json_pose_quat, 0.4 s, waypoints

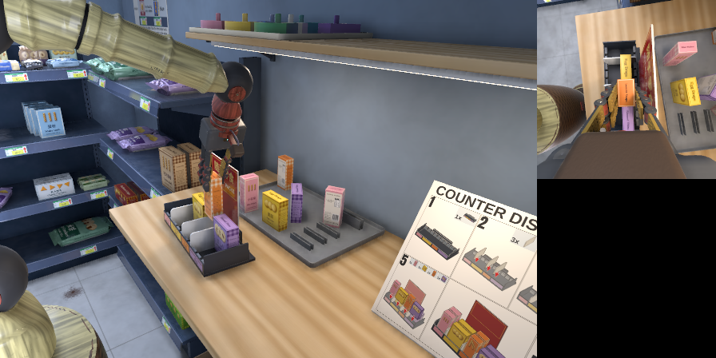R 521 2 191, 8 41 -91, 98 -21 -1, 31. Base. Camera 21 -724 565, 63 67 -39, 73 -68 2
{"arm": {"position": [0.521, 0.002, 0.191], "rotation": [0.137, -0.760, -0.614, -0.163], "gripper": 0.031}, "base": [0.000, 0.000, 0.000]}

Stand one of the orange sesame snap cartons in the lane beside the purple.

{"arm": {"position": [0.520, 0.001, 0.133], "rotation": [0.133, -0.761, -0.615, -0.158], "gripper": 0.024}, "base": [0.000, 0.001, 0.000]}
